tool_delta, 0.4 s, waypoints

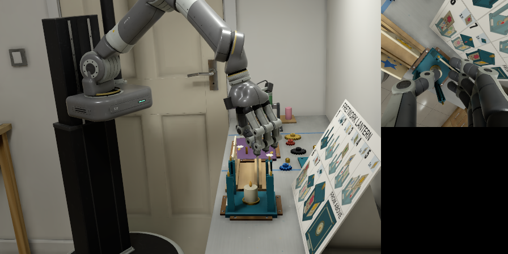R 162 397 1128, 25 95 -17, 48 -27 -83, 16, tips 0 -21 176, 30 19 178, 0 18 178, -30 18 178. Base. Camera 568, -2 28 96, 100 7 0

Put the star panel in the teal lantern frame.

R502477486482498553499t500500500i500500500m500500500r500500500 B500500500
